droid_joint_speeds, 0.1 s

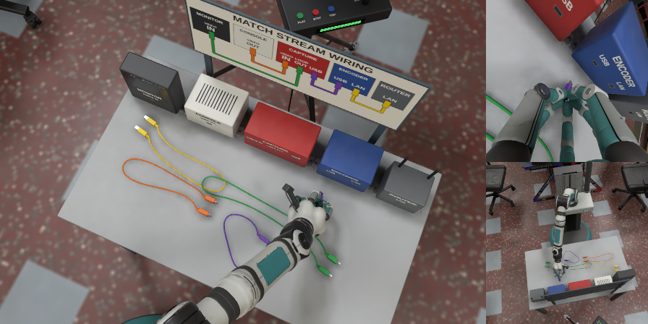R joints 22 46 96 107 11 -29, 753 -226 32, 67 -8 -74, -11 -99 0, 9, tips 0 -13 145, 12 -4 144, 7 9 145, -7 11 145, -13 -5 145. Torso joints 664. Base. Camera 388 -180 1403, 27 13 -95, 43 -91 0

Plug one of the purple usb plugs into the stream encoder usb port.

[0.00, -0.21, 0.05, -0.87, -0.03, 0.89, 1.00, 0.000, 0.058, -0.031, -0.081, 0.029, -0.051, -0.050, -0.067, -0.049, 0.049, -0.070, -0.052, 0.077, 0.027, -0.053, -0.001, 0.000, 0.000, 0.00]
